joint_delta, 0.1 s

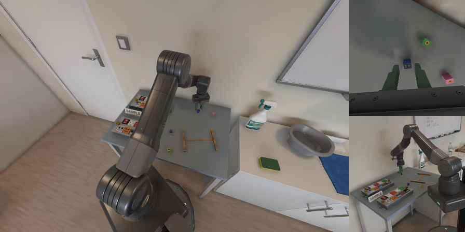R joints 68 66 55 0 59 144, 241 -638 48, 0 0 -100, -53 -85 0, 31. Torso joints 479. Base. Head -43 50. Camera -113 -57 737, 47 -44 -77, -69 -73 0

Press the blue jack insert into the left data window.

R500507499500494484500 B500500500
